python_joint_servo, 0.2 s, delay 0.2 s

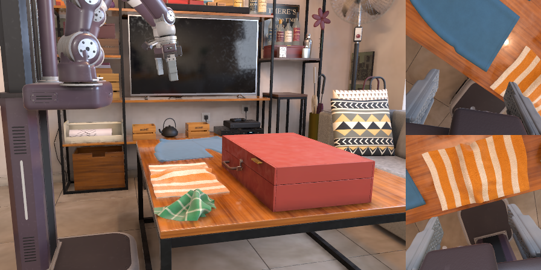R joints -31 8 16 109 -7 42 42, 383 -15 402, 14 -1 -99, -10 -99 0, 88. L joints 24 8 14 106 -2 43 3, 406 351 420, 12 8 -99, 43 -90 -2, 88. Torso joints 619. Base. Camera 169 -1345 423, 24 95 -18, 97 -24 0
right.servo_j([-0.544, 0.135, 0.272, 1.899, -0.125, 0.728, 0.734])
right.gripper.move(0.088)
left.servo_j([0.422, 0.141, 0.242, 1.853, -0.036, 0.755, 0.046])
left.gripper.move(0.088)
torso.move(0.619)
base.move(0.000, 0.000, 0.000)

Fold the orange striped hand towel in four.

right.servo_j([-0.470, 0.189, 0.318, 1.922, -0.033, 0.703, 0.547])
right.gripper.move(0.082)
left.servo_j([0.233, 0.227, 0.287, 1.837, -0.069, 0.738, 0.120])
left.gripper.move(0.082)
